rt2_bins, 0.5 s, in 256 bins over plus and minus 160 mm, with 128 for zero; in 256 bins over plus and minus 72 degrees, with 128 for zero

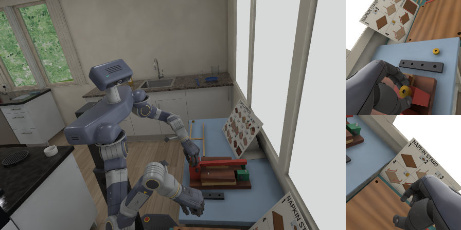R 414 -359 242, 0 0 -100, 99 17 0, 18, tips 15 24 125, 16 69 125, 7 44 74, -10 40 66, -22 39 59. L 377 33 139, 0 0 -100, -71 71 0, 18, tips 15 -32 124, 23 -65 125, 6 -66 125, -10 -41 59, -21 -40 54. Base. Camera 487 -847 887, -18 88 -43, 98 13 -13

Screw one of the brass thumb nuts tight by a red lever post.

0 128 128 128 128 128 128 208 128 128 128 128 128 128 128 128 128 128 128 128 128 128 128 129 129 128 128 128 29 246 127 129 128 128 128 128 128 128 128 127 127 126 128 127 126 128 128 128
